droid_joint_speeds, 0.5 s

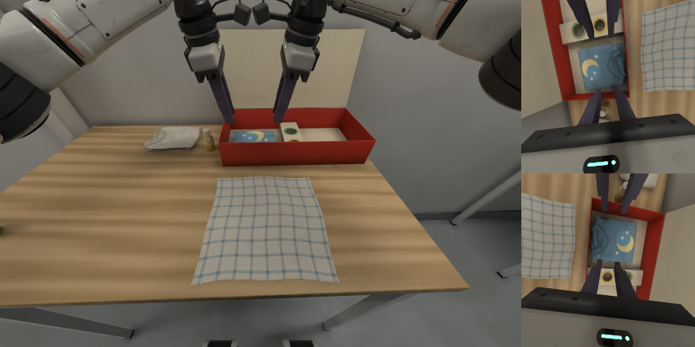R joints 115 9 -99 49 -66 88 -50, 612 -48 965, 17 18 -97, 98 -1 17, 29. L joints 106 14 -78 55 93 -98 -44, 608 84 965, 18 -15 -97, -98 -6 -17, 30. Torso joints 195. Base. Head 0 43. Camera 155 0 1169, 73 0 -68, 0 -100 0

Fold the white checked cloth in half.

[-0.01, -0.02, 0.00, -0.03, 0.00, 0.00, -0.02, 0.77, 0.00, -0.02, 0.00, -0.05, 0.00, -0.01, -0.03, 0.77, 0.000, -0.091, 0.000, -0.004, 0.00, 0.00]
